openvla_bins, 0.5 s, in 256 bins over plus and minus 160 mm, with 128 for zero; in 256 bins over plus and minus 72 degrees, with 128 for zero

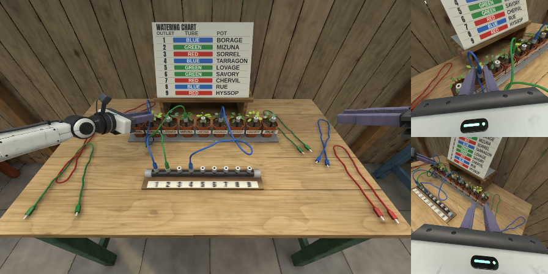R 380 -55 461, -45 -11 89, 84 -39 38, 24. L -236 -88 700, 45 -23 86, 86 36 -35, 24. Base. Head 0 45. Camera 575, 0 -70 -71

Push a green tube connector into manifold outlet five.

128 128 128 128 128 128 49 120 133 115 127 128 128 49 128 128 128 128 128
